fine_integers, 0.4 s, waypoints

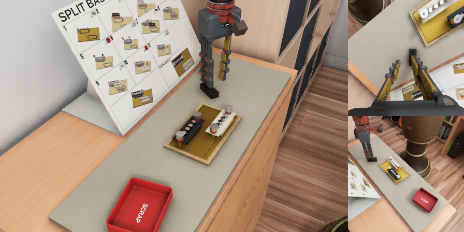R 646 17 835, -1 -1 -100, 65 76 -1, 35. Camera 481 785 1335, 26 -73 -63, -94 -34 0
64641,1676,83532,-10840,-29443,180,3502

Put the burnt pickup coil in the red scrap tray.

65254,3883,83501,-10990,-29397,139,3502
